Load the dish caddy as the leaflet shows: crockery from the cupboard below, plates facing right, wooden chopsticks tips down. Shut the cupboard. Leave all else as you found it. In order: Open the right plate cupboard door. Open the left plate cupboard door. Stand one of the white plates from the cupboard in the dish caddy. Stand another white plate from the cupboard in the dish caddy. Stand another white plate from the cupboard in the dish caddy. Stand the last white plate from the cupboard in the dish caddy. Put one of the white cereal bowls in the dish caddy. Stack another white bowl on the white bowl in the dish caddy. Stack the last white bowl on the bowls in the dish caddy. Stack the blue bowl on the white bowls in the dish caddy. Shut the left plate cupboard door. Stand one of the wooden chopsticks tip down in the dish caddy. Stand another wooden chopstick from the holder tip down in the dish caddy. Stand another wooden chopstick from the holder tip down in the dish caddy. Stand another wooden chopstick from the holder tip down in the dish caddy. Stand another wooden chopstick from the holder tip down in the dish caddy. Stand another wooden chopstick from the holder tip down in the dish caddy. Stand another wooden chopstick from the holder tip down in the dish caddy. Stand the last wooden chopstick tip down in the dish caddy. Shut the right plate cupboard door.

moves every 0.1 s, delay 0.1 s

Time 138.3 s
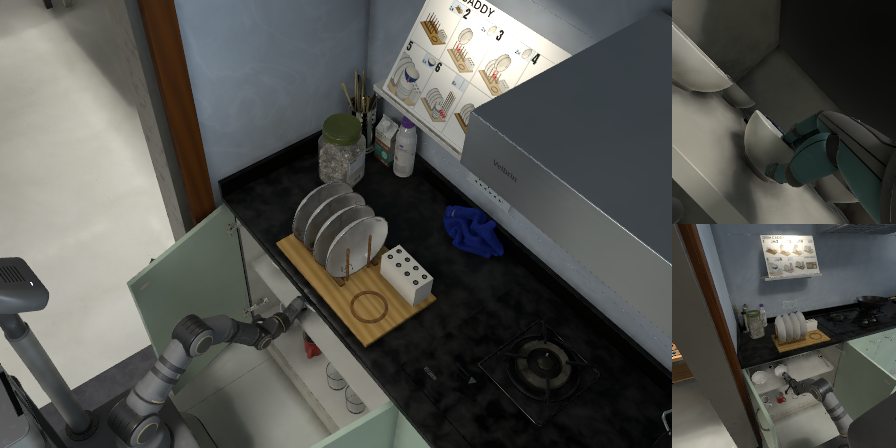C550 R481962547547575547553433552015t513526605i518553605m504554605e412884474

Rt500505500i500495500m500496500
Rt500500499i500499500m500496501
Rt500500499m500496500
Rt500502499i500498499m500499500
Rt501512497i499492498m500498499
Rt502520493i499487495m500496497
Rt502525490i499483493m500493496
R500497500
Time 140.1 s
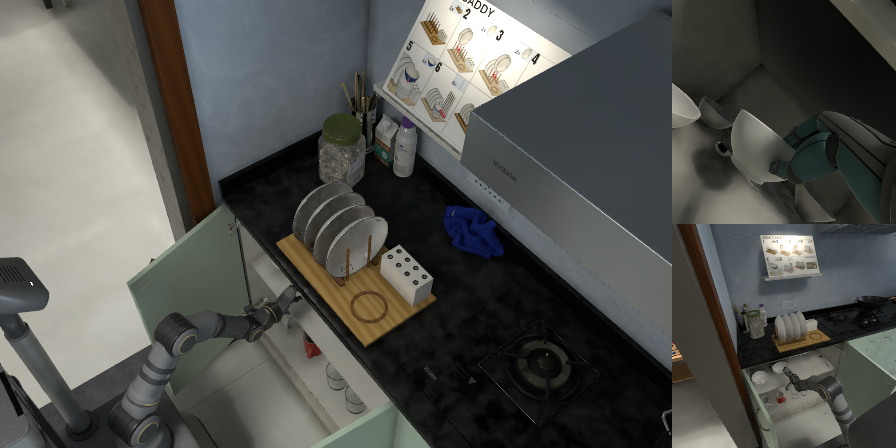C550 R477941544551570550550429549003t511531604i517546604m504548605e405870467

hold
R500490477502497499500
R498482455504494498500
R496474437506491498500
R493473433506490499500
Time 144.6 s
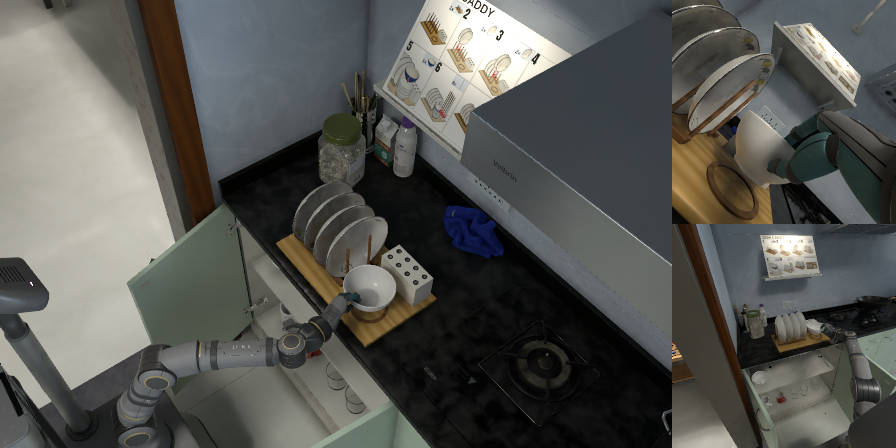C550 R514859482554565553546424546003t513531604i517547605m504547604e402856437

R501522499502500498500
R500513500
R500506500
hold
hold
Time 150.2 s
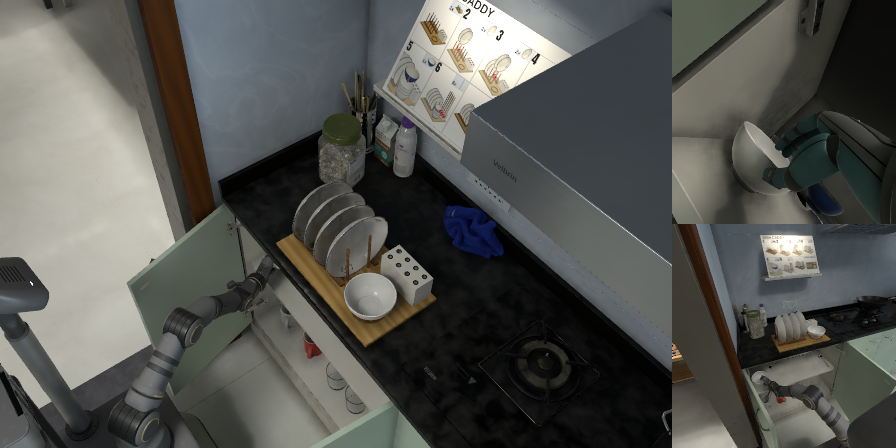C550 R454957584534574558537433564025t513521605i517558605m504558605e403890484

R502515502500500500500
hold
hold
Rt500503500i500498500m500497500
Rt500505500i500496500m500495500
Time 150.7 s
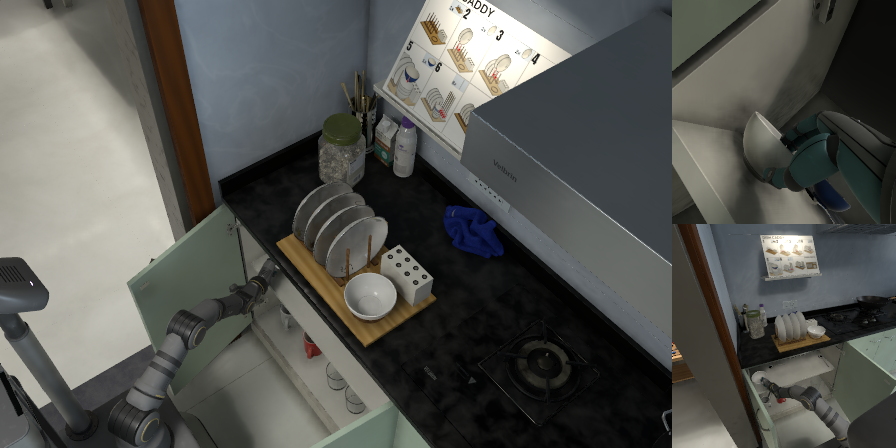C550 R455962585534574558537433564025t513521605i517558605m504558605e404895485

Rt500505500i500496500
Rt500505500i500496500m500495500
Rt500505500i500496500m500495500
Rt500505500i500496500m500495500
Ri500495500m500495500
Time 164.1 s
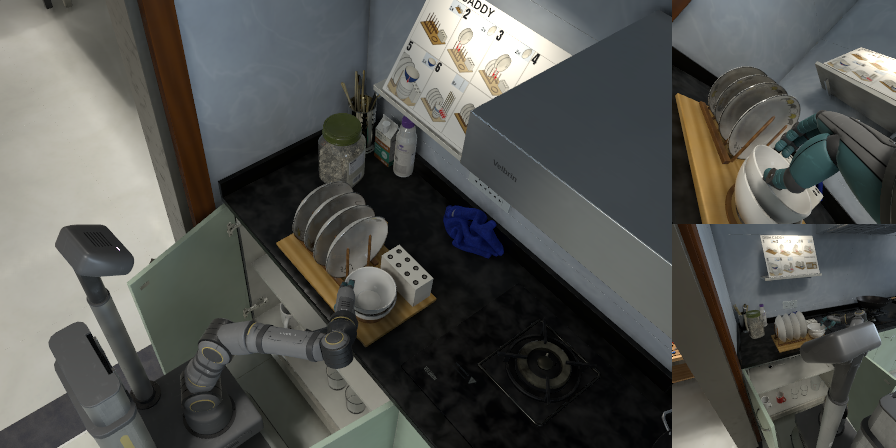C550 R507847481505582557519444581025t512520604i517558605m504559606e436854453

R448518545492483508500
R449521545493483508500
R451523546493483507500
R452524547493484507500
R453525547494485506500m500499499
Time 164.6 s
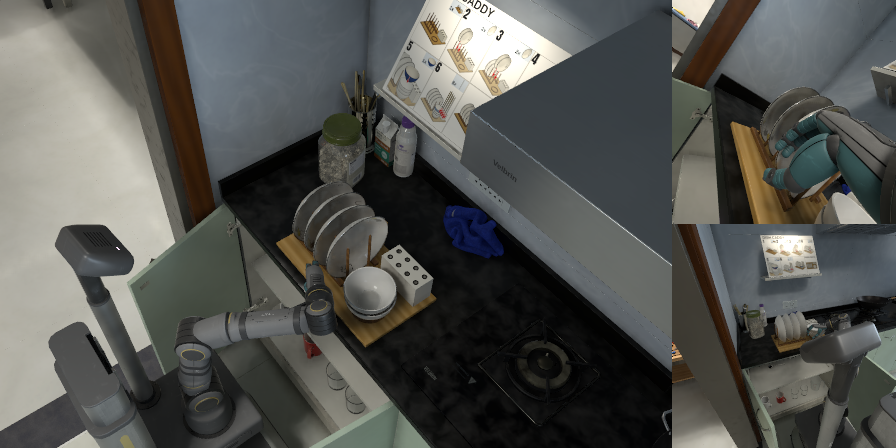C550 R485856499483587546504454589025t512520604i517558605m504559606e422851453

R453525548495486505500
R454526547496487505500
R454527547497488504500
R454528546498489504500
R453529545499490504500
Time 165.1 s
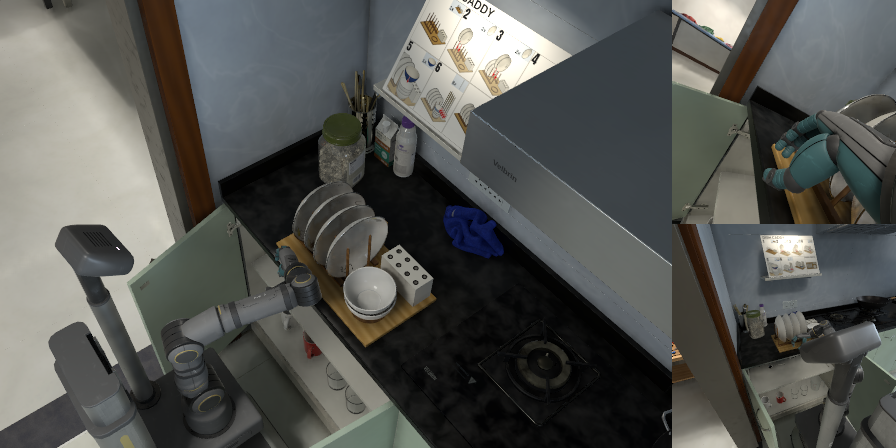C550 R467866517470588536490460591025t512520604i517558605m504557605e414850451

R453530544499491505500
R452531542500493505500
R452533540500495505500
R452536537501497506500t501504499i500497499m500499500
R454539535501500507500t500499500i501500500m500501500
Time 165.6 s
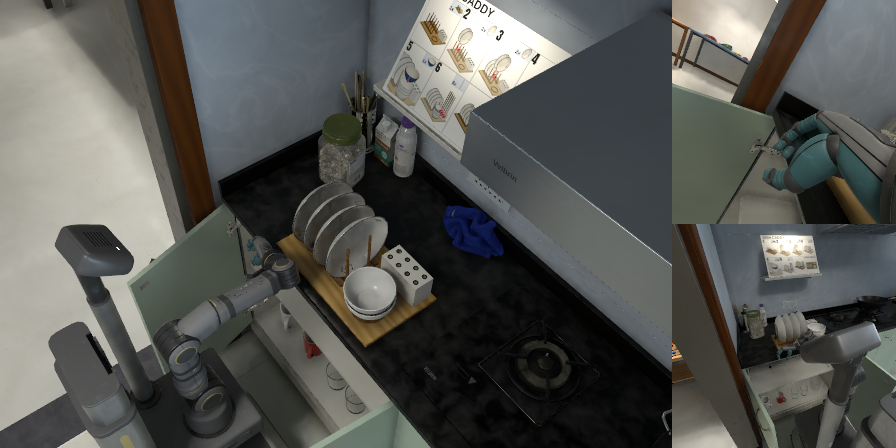C550 R444880537459586530482460590025t512520604i517558605m504557605e411850450

R456543533501503507500t500503500i500498500m500499500
R460547532500506507500t500506499i500496500m500498500
R467552532499510506500t501510498i500494499m500497499
R475556533498513505500t500498500i500502500m500501500
R486559534497517503500
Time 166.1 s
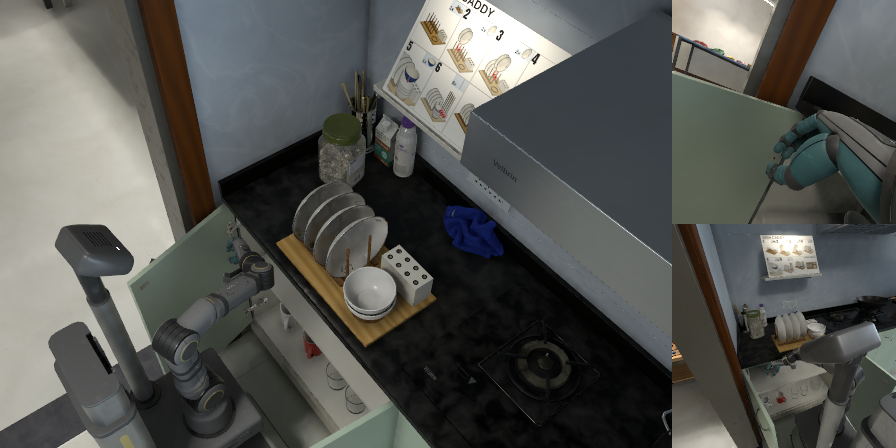C550 R426899551453582533491458591013t513528603i518553604m504555604e411850450

R496560536495519502500
R507558539494520500500
R514557541492519499500t500498501
R519555542491519499500
R522555541489518499500
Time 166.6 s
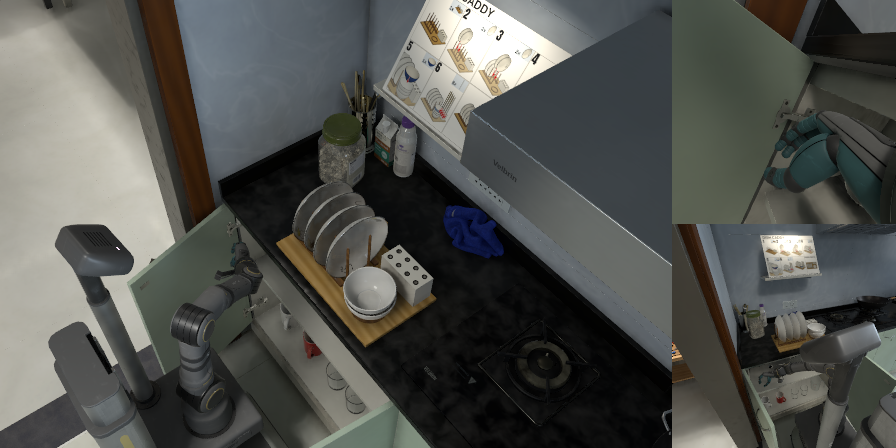C550 R426924567460584537515466593024t513521604i518558605m504557605e419851462

R525554540489518499500
R527554540488517498500
R531553539488517497500
R535552538489517496500
R540546537492517494500
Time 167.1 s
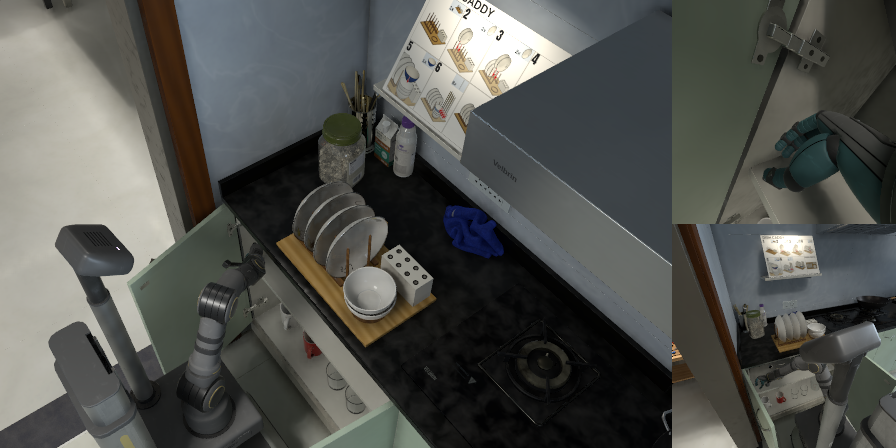C550 R436947584470591530537482591024t513521605i518558605m504557605e430859483

R546539538495517491500
R552527538498516488500
R556516537502515484500
R560505533505513482500
R562495530508511480500
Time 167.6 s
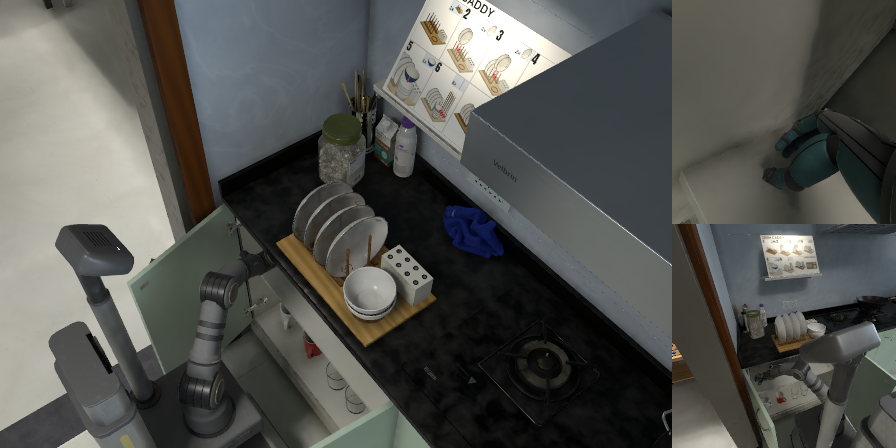C550 R455962599490595529554481582024t513521605i518558605m504558605e427874503

R565487525511509479500
R566482520513507479500
R566476515514504479500e486543521
R566472512515500479500e496544517
R563469508516497479500e507541514
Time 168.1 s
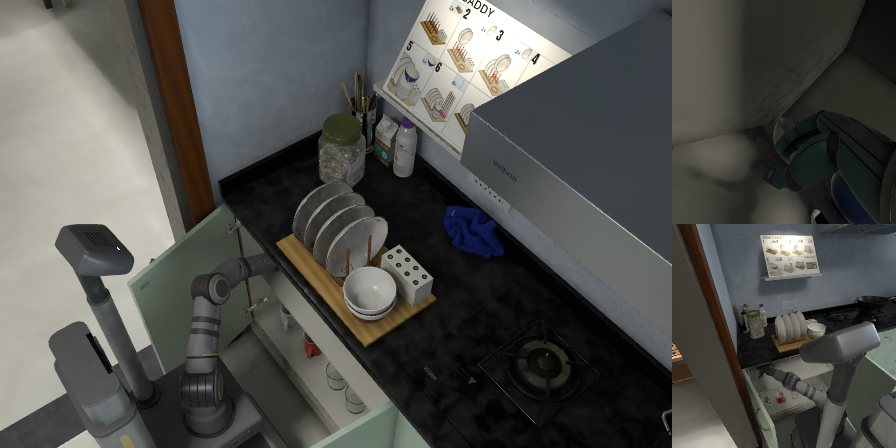C550 R483956608519588542553454571024t513521605i518558605m504558605e418890514

R557470505515494481500e514537509
R539478502511495486500e514524505
R521488501
R507494501
hold
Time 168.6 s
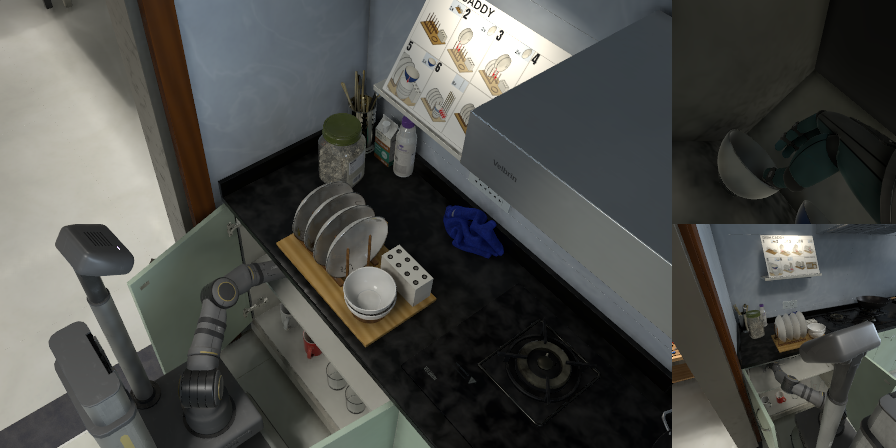C550 R500947611533575557538434565024t513521605i518558605m504558605e422902517

R502498499501500499500
hold
hold
hold
R501513508501500500500
R502526515
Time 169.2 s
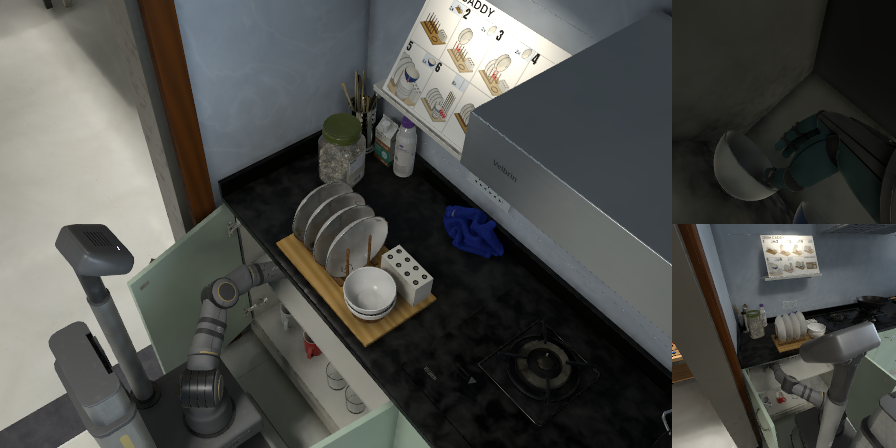C550 R501947611534575557538433564024t513521605i518558605m504558605e422903517

R502534517
R502531512
R503526507
R503522504
R502515502
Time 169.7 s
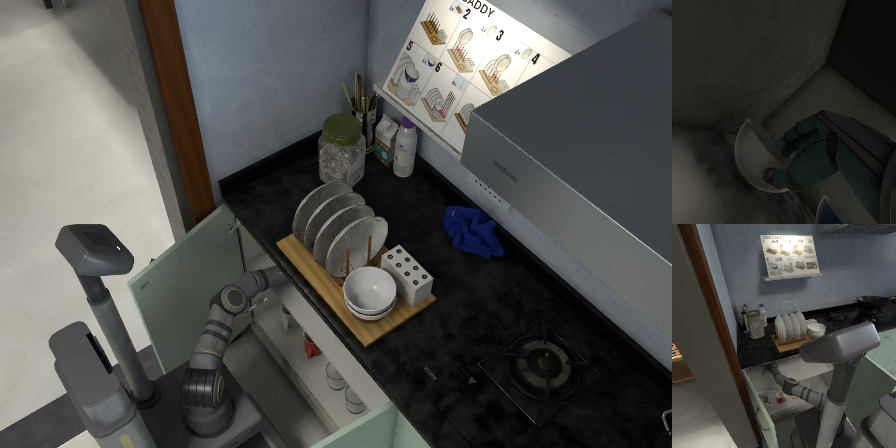C550 R502958616534574558538433564024t513521605i518558605m504558605e427914518

R501508501
hold
Rt500504500i500498501m500498501
Rt500506500i500496501m500496501
Ri500495500m500495500
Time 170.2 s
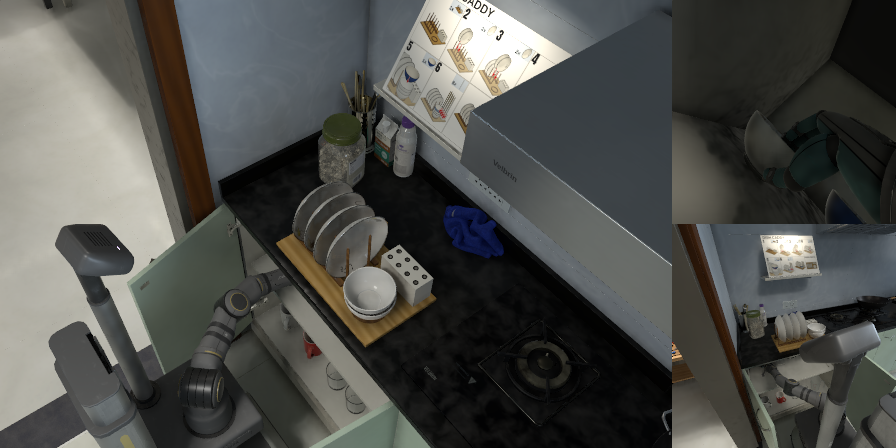C550 R502962617534574558538433564023t513521605i518558605m504557605e429918518

Rt500505500i500493500m500494500
Rt500505500i500493500m500494500
Rt500505500i500494500m500495500
Ri500494500m499494500
Rt500500499i500498499m499494500
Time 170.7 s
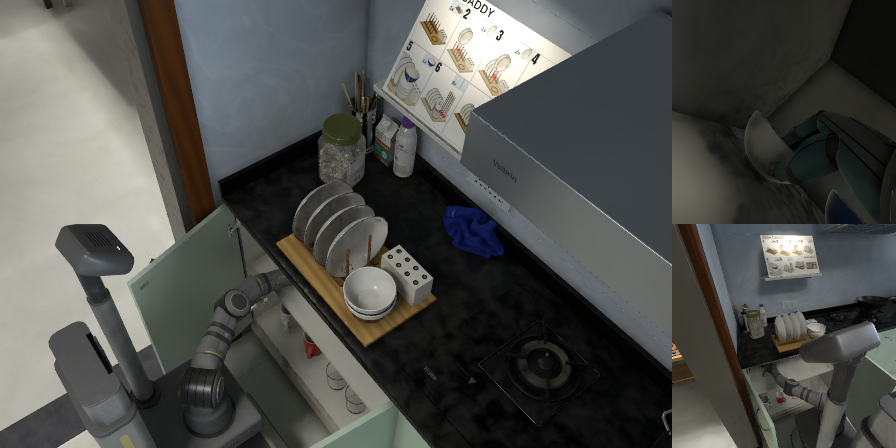C550 R502962617534574558538433564008t513528605i518550606m504549606e429918518

Rt500504499i500495498m500499499
Rt501514496i499491497m501498498
Rt502522492i499487495m501496497
Rt503526489i499483493m500493496
R500496499m500493496
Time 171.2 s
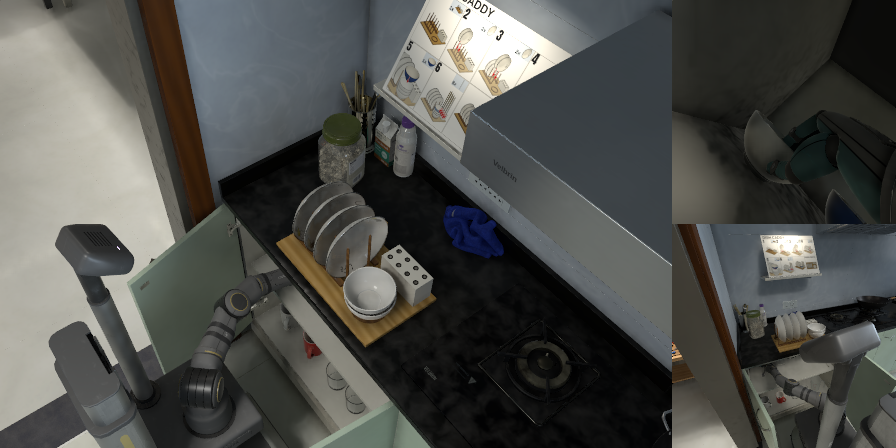C550 R502962617534574558538433564005t513529605i517548606m504547605e429918518

R500486499
R499474498501500500500
R497464496502500499500t503524490i497487494e486476502
R494458492504500498500
R492454489505500497500
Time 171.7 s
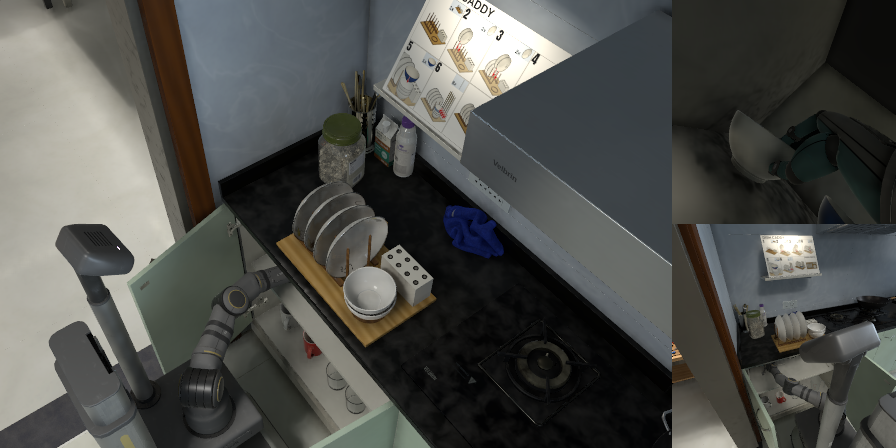C550 R502956616534574558538433564002t510530604i520543604m504547605e427913518

R492455488505501497500t507524490m500492496
R494468491
R497483495502500499500
Rt509524490m501491496
R500498500
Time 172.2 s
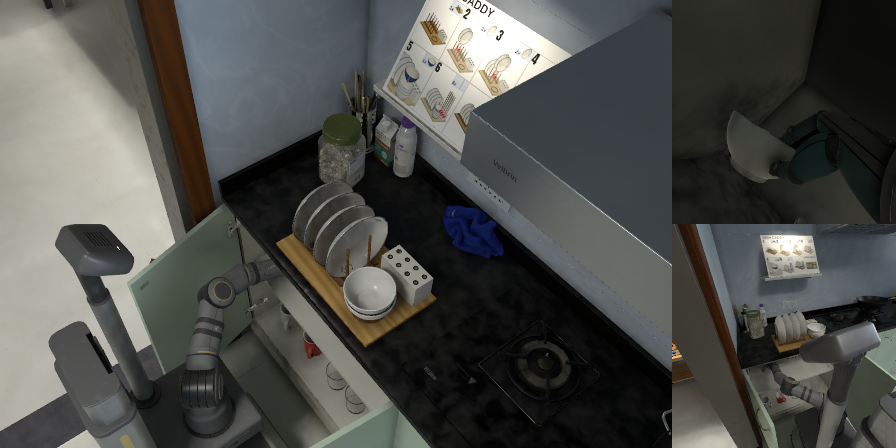C550 R499942613536570562536428560002t510530604i521542604m503547605e419903518

R500498500
hold
hold
Rt509525489i496489495
R500498499
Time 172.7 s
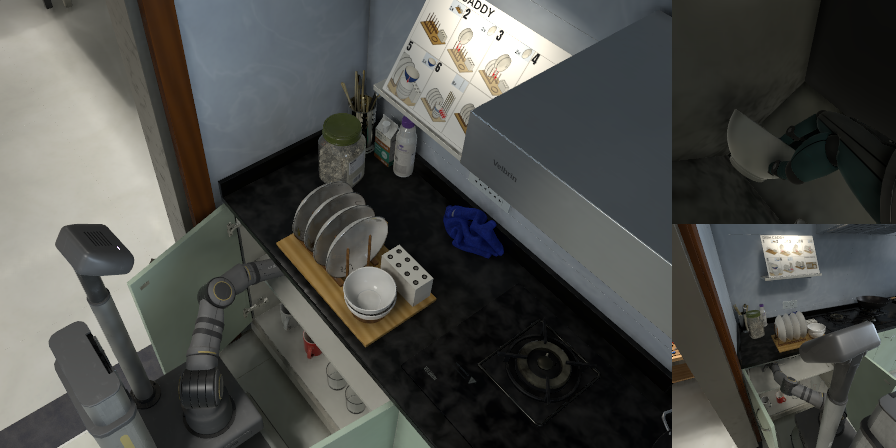C550 R499941613536570562536428560002t511530605i521543604m504547605e420902518

R500497499
hold
hold
hold
hold
B492499500
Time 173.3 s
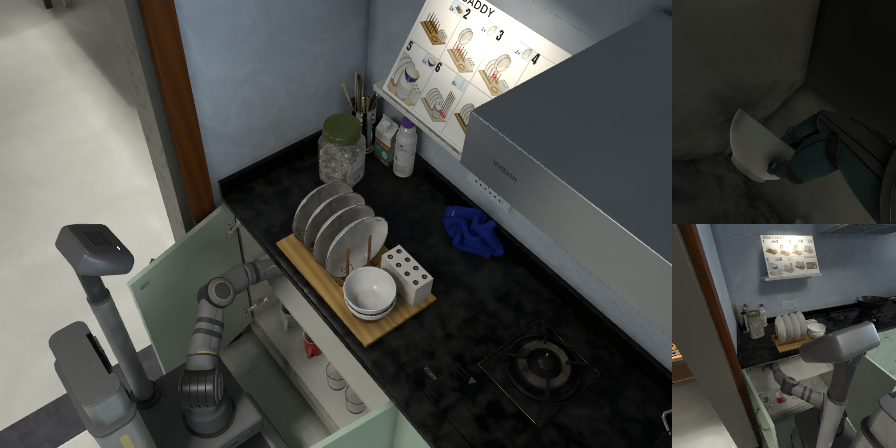C550 R499941613536570562536428560002t512530605i520543604m504546605e420902518

B479498500
Rt509525488i496488494 B464496500
B452495499
B443494499
R500498499i498488495m500493496 B438493500
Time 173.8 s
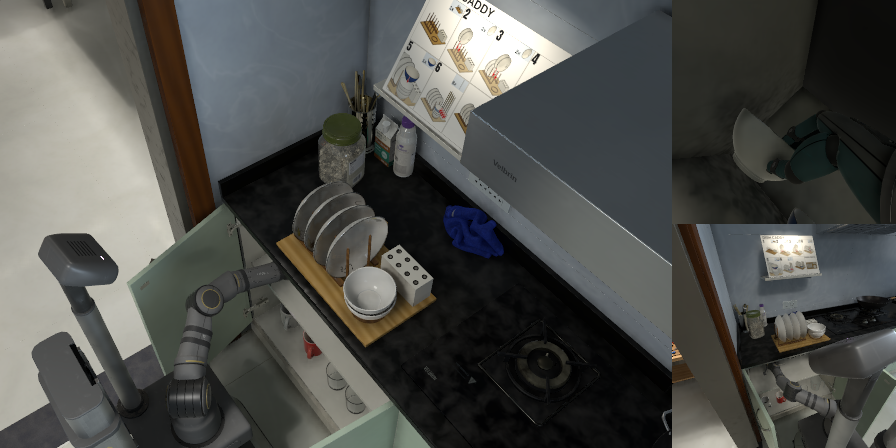C550 R490941604536570562536428560002t514530604i519544604m504545605e410902509

B439493500
B444494500
Rt503524489m500496497 B453495499
B465496500
R501499500501500500500 B480498500
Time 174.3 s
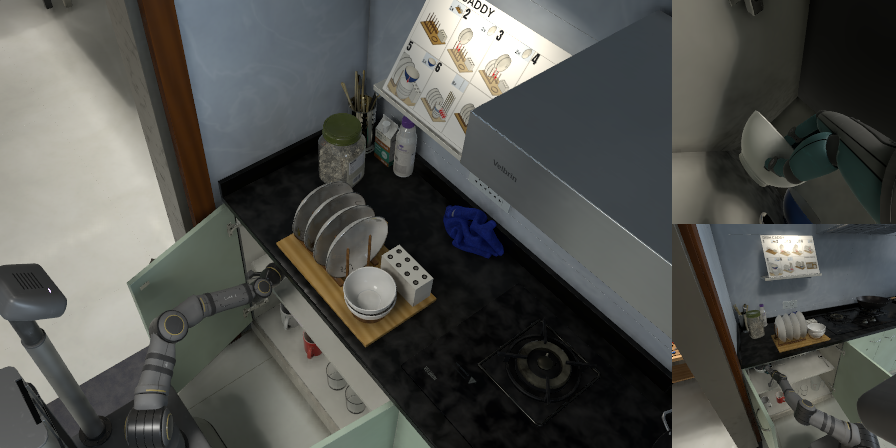C550 R468941584536570562536428560001t517530604i518545605m504544604e389902489

R501500500
hold
Rt502524489
hold
hold
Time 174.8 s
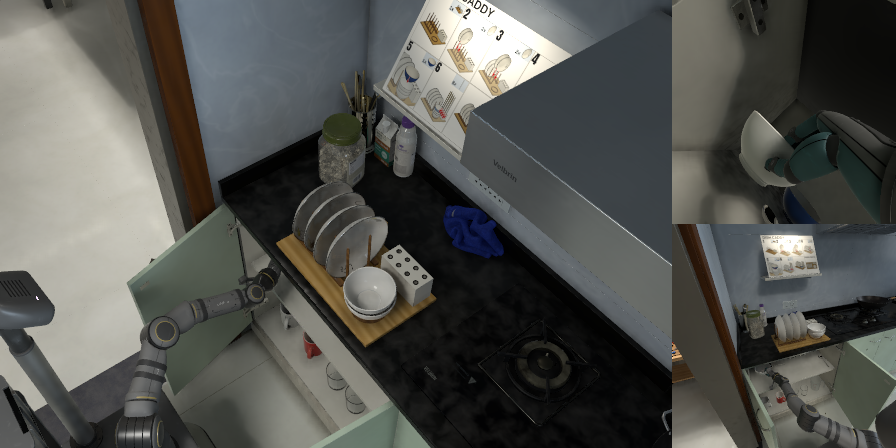C550 R465941580536569562536428560001t516531604i518545605m504544604e385902485

R497491489496501503500
R493483478492502507500
R488477465490500510500t501524489m500495498
R485478456490498511500
R483478450491493510500
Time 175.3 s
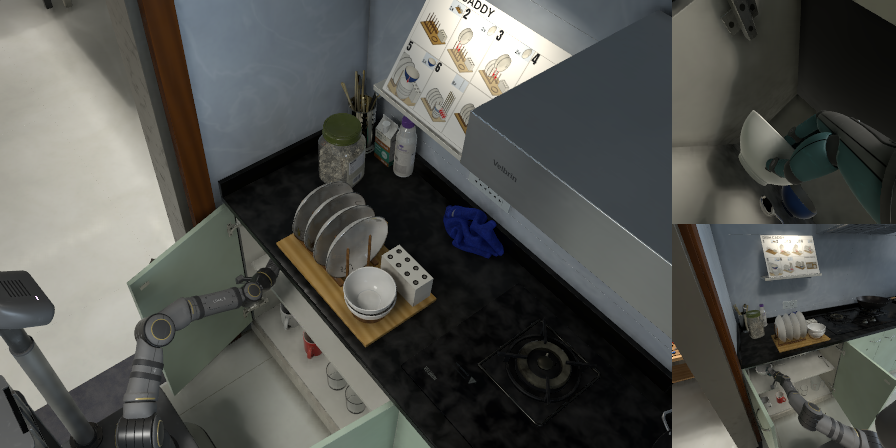C550 R463937574533576557541434564001t515531604i518545605m504545604e383892482

R482477447493489508500
R484474443496484507500e508448457
R486471440498481506500e510455455
R489469437500480505500e511461455
R490468435502479505500
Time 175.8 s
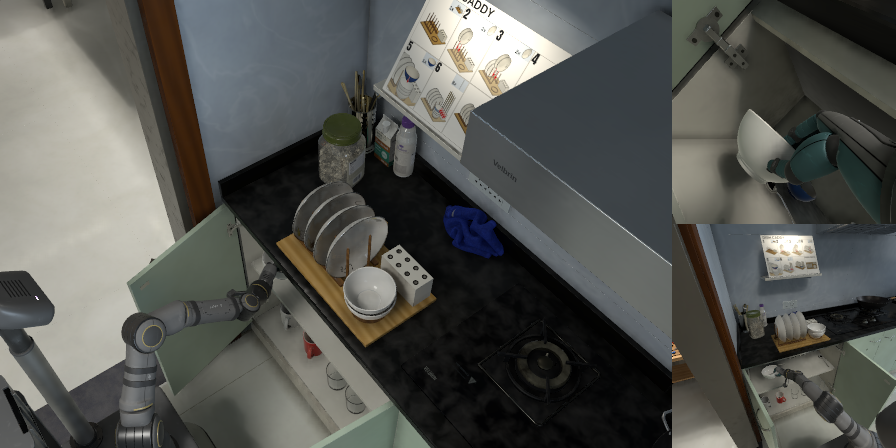C550 R456928552516583553536445575001t514531604i518545605m504545605e385868466

R491466435503480504500
R492465436504480504500
R493463437505481503500
R493462438506482503500
R494460438507484502500
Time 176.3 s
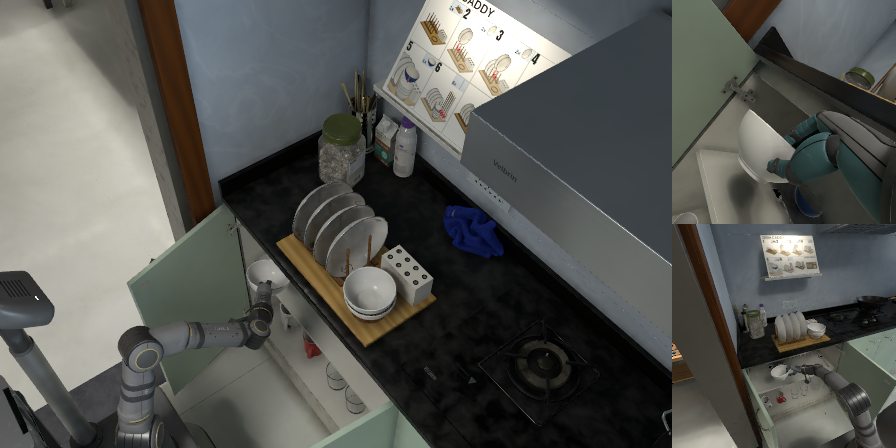C550 R452914526496581558517443580001t513531604i518545605m504545605e389856447

R496458439507486501500
R500457440507489501500
R504455442506491501500
R509453445505495501500
R514451448504498501500
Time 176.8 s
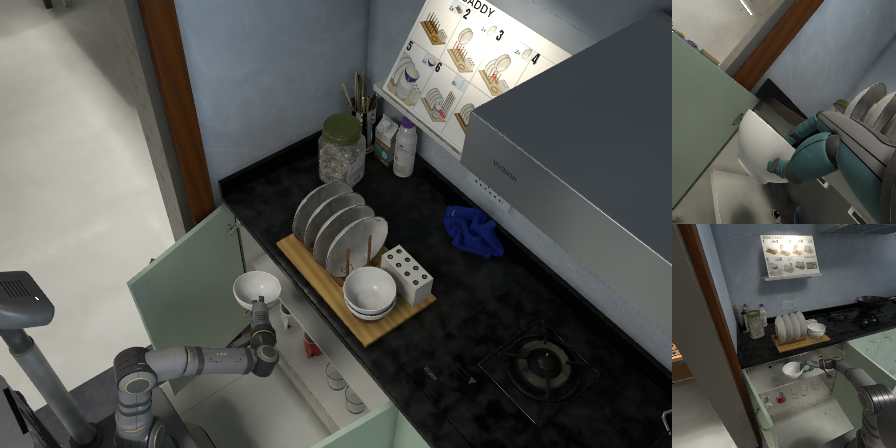C550 R450897502484575564503436577001t513531604i518545605m504545605e390852431

R520449452503503500500
R525447455502506500500
R529446459502510500500
R531446463501513500500
R533446467502516499500
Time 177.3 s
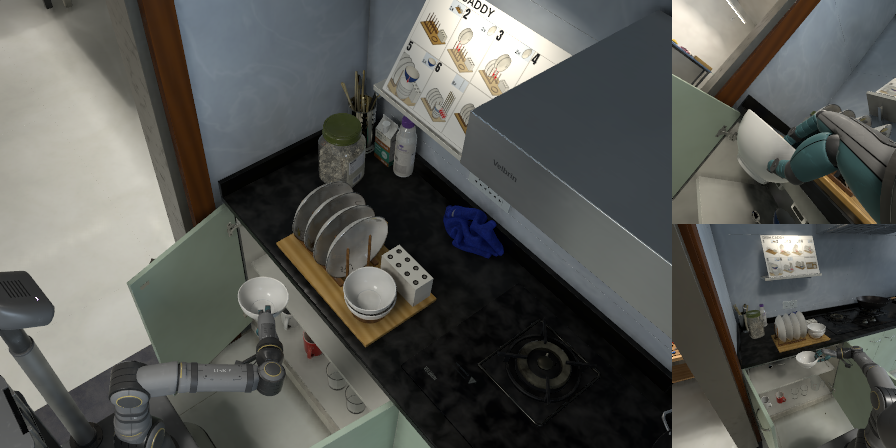C550 R458875482486573567506433574001t513531604i518545605m504545605e389851423

R534445470502519499500
R535445473503521498500
R536445477503522497500e506502511
R537446483502523496500
R538448489502524495500
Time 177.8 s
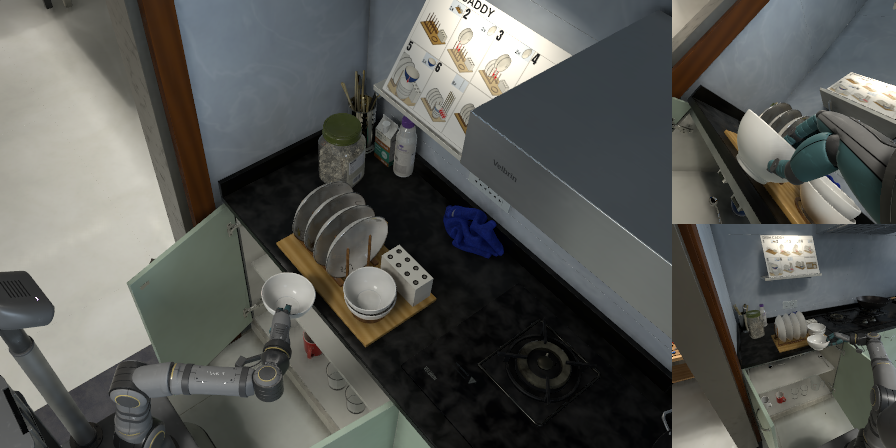C550 R473853469506572569524432569001t513531604i518545605m504545605e391851424

R541452497502524495500
R545458503502525495500
R548468511501523495500
R549477517500521496500
R546489521498518497500t502524489i499488495m500493496
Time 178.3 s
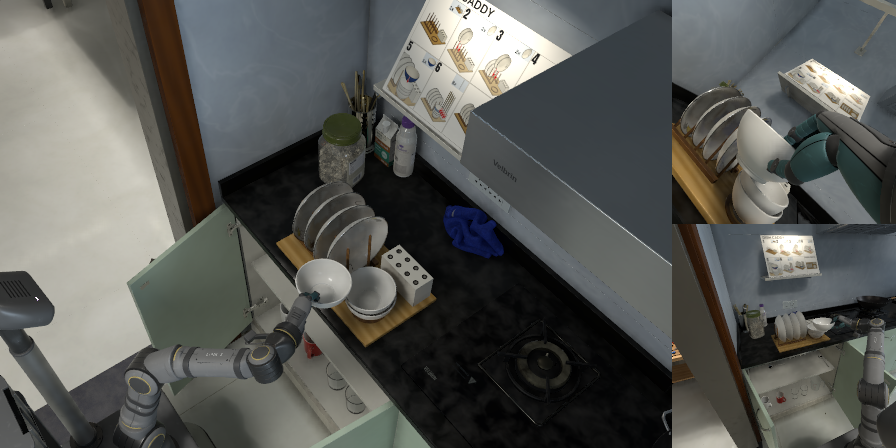C550 R489835467530570564540429559001t513531604i518545605m504545605e398854434

R541498524498514498500
R534506523497511498500
R529511522497508499500
R524514520496506500500
R521514519496505500500t505524489i496487494m501491495
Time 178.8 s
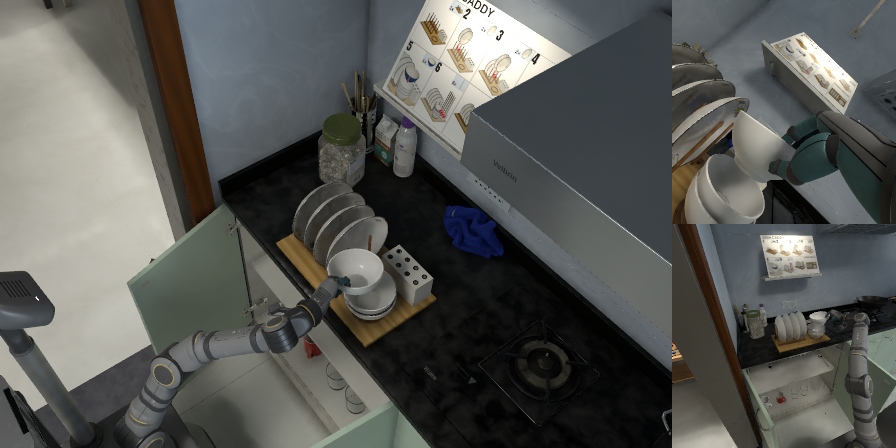C550 R508833477546572552551431551001t511531604i520544605m503546605e410861441

R514510513
R507505507i498488495
Ri502492497m501492496
hold
Ri501490496m501494497
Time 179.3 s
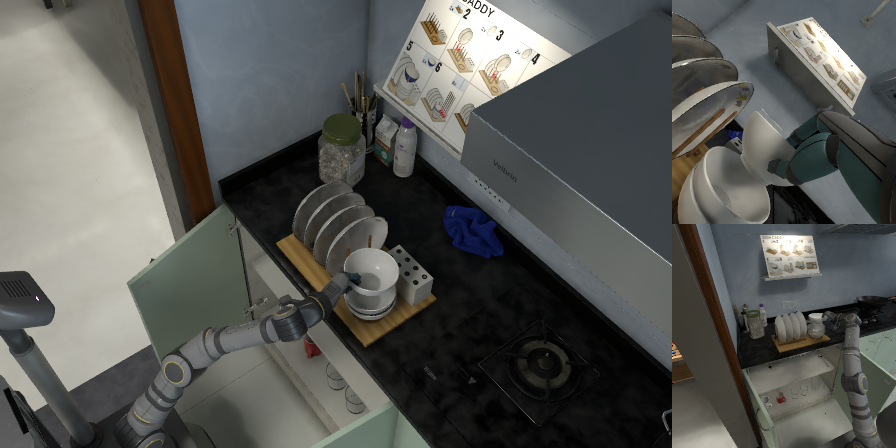C550 R513837482548574547553433552001t513531604i515545605m503544604e414864443

hold
hold
R504511501502500499500
R507524502503500498500
R507533502
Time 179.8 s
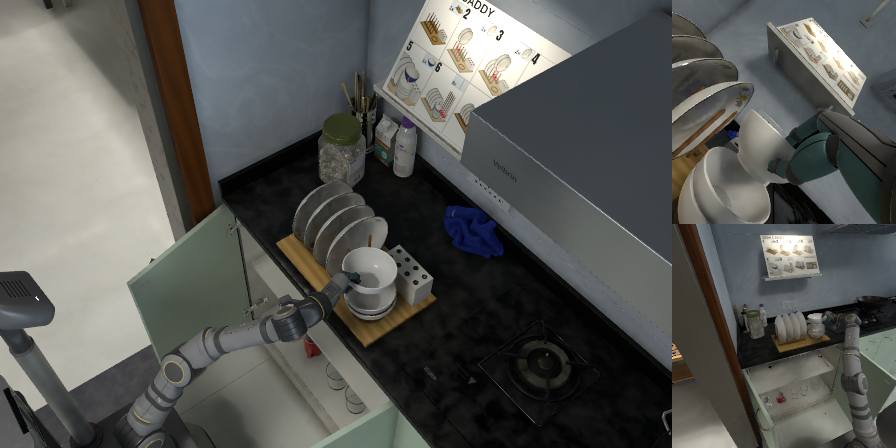C550 R513838482548574547553433552001t513531604i516545605m504545604e414864443

R503532501
R501526500
R500518500
R500511500
Rt502518492i500492497m500495497
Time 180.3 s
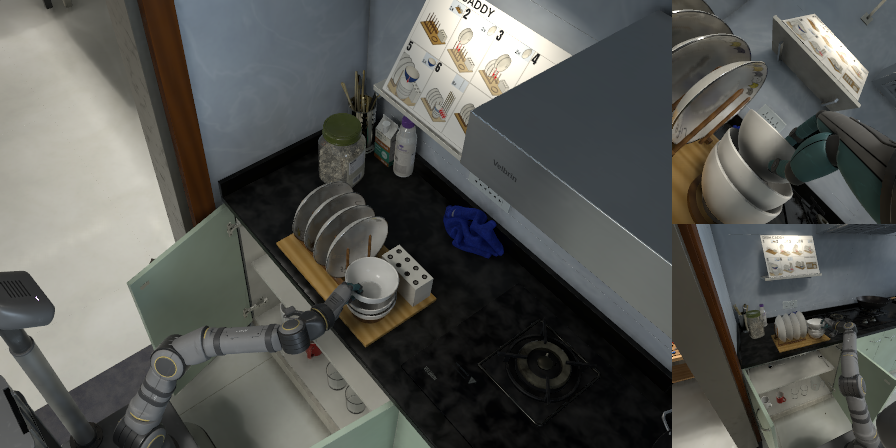C550 R515849483549572549552431550001t513531604i516545605m504545604e407861446

Rt501506498i500497499m500498499
R500499499500500500500t500499500i500501500m500501500
Rt500499500i500501500m500501500
Rt500499500i500502500m500502500
Rt500499500i500502500m500503500
Rt500496500i500506500m500506500
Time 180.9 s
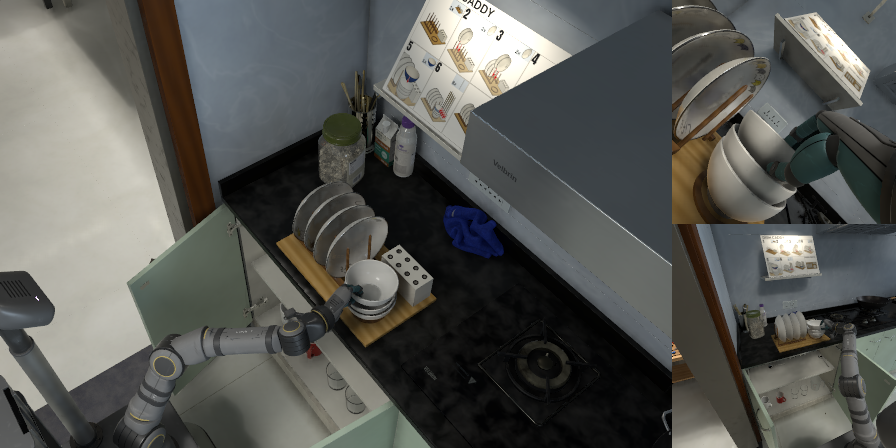C550 R515851483549572549552431550006t513528604i516547605m504547605e407861446

Rt500491499i500510500m500510500
R500500500t500490499i501508500
Rt500490500i501505500
Rt500490501
Rt500491502m499501501
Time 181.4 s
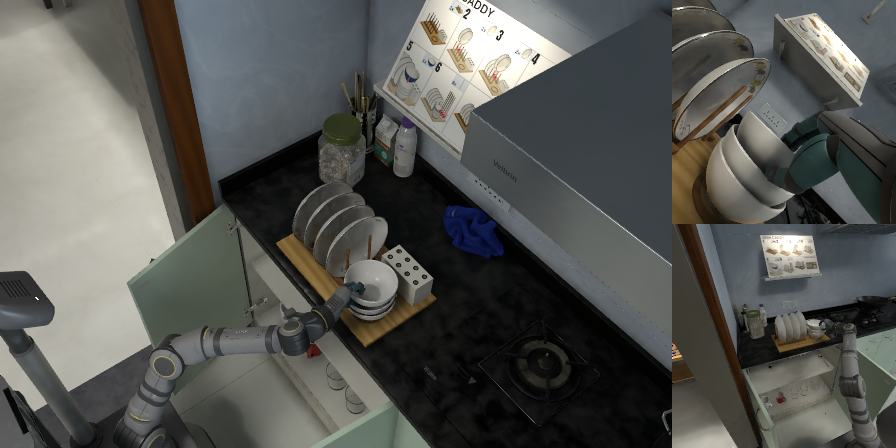C550 R515851483549572549552431550021t513523603i517557605m504557605e407861446

Rt500491502
R501500500
R501499500t500491502
R501499500
R500498499
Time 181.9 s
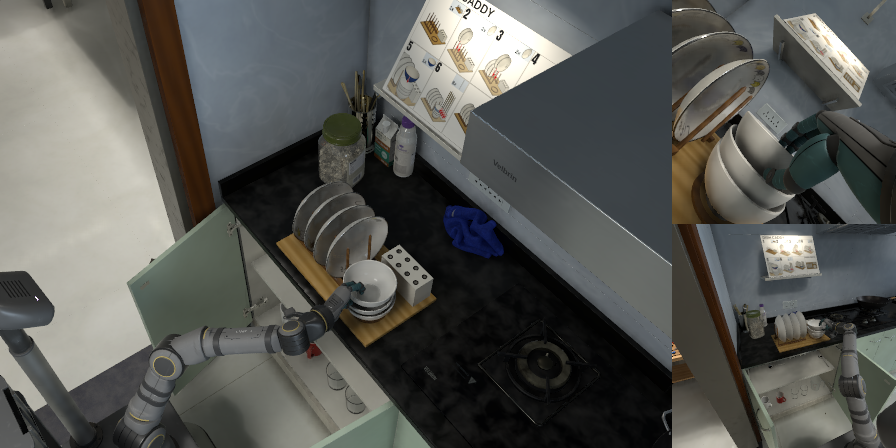C550 R515850483549572549552431550025t513520604i517557605m503558606e407861446

R499498499
R499497498
Rt500495500
R498495498t500496500
R492480493t500497500
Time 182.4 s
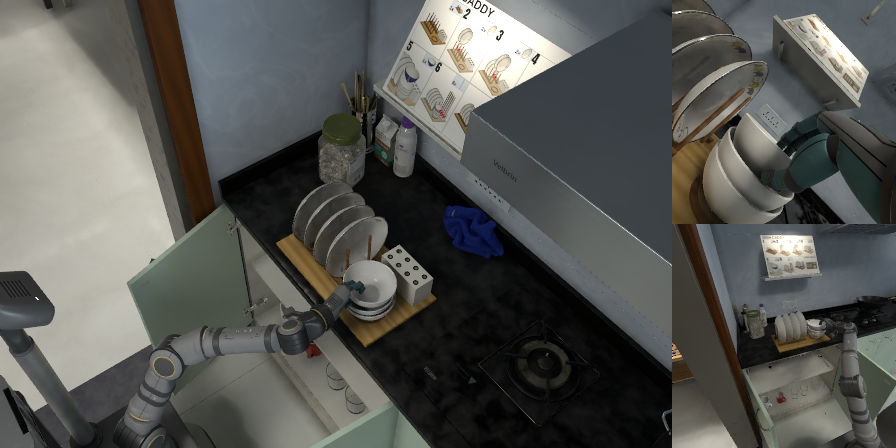C550 R515849482549572549552431550028t513517605i517557605m503558606e407861446

R486464488t500502500
R486466488t500505500
R492480493t500505499
Rt500504499
hold
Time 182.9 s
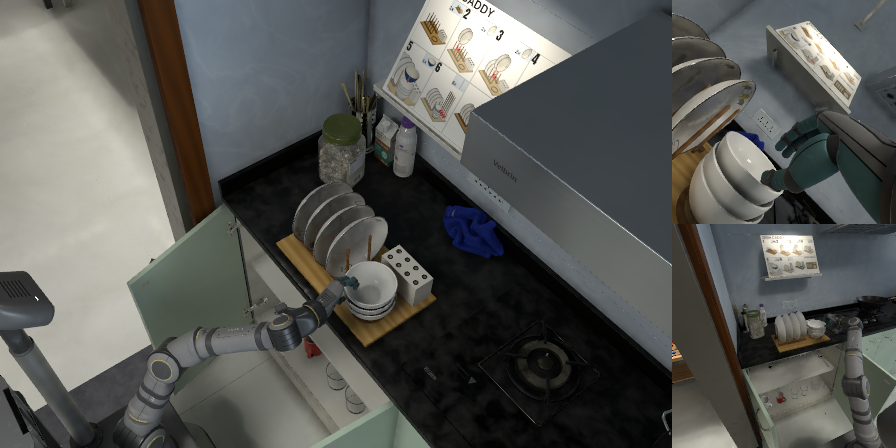C550 R511840479549572549552431550027t513518605i517557605m503558606e407860443

hold
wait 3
R500501500
hold
hold
hold
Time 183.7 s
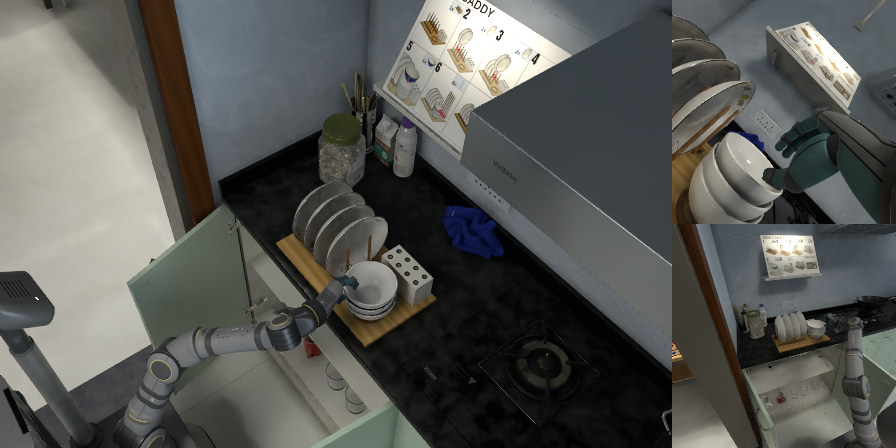C550 R510840479549572549552431550025t513520604i517557605m503558606e407860443

R492514487497501505500
R484530475495502509500e477490498
R478547470494502513500e469487497
R479556474495502514500
R481562482497501514500
R483564487499501513500t500499500i501501500
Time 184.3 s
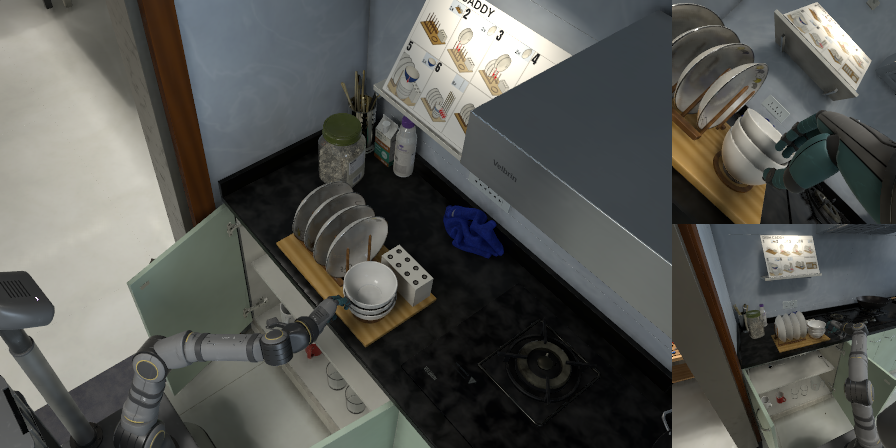C550 R504853470541580544561440552025t513521604i517558605m503558606e398856442

R484566492501501513500t499500500i501500500
R484566495503502512500
R484566501504503511500t500501500
R484565507505504510500
R485564516503505508500e490501509
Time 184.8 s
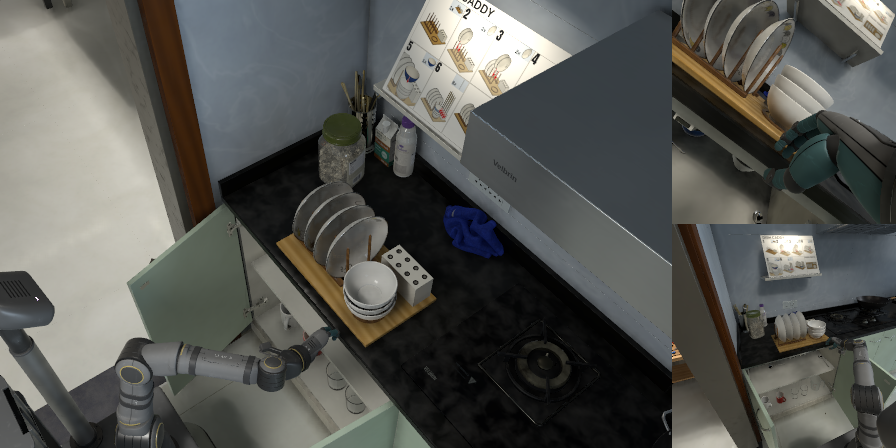C550 R498877467529585545570450550025t512520604i518558605m503558606e389853439

R485562523501507506500
R485559531498508503500
R485556536495509502500
R485553541492509500500
R485551545490508499500e483519540
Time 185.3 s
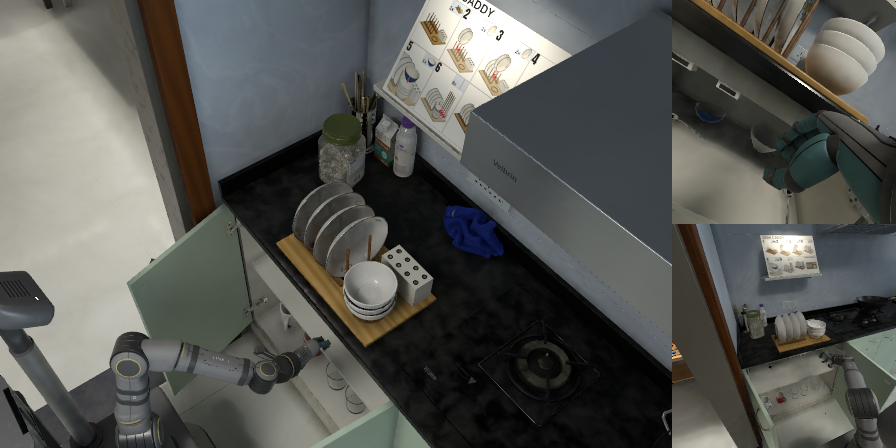C550 R491904475526586545579455542024t513521604i518558605m503558606e385855445

R485549548490507497500e482526546
R487548549490505496500e482533550
R489548549491503495500e484541552
R492548549493501495500e487548551
R495549549495499494500
